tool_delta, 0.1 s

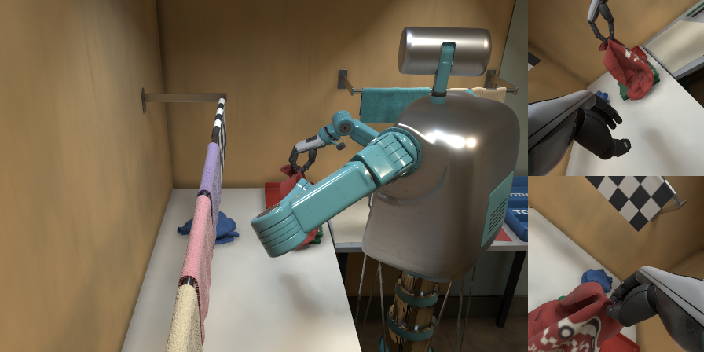R 130 726 1501, -17 99 2, -98 -17 9, 1, tips 16 42 122, 21 58 124, 4 57 125. L 88 793 1188, 0 100 -1, 34 -1 -94, 30, tips 15 -24 124, 21 -69 125, 4 -70 125. Base. Camera 986, 0 45 89, 100 0 0

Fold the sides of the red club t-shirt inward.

R503502475499500502499t501509497i500493498m500497499 L500500500500500500499t500500500i500501500 B500500500
